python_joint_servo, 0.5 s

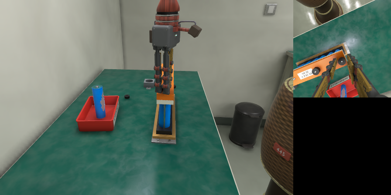R joints 18 12 26 97 0 45 22, 545 -162 202, -1 0 -100, 64 77 0, 34. Torso joints 293. Base. Camera 725 379 444, -19 -87 -45, -98 22 -1
arm.servo_j([0.307, 0.201, 0.460, 1.695, -0.001, 0.788, 0.392])
arm.gripper.move(0.034)
torso.move(0.293)
base.move(0.000, 0.000, 0.000)

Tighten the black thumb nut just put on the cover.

arm.servo_j([0.305, 0.198, 0.464, 1.694, -0.009, 0.785, -0.712])
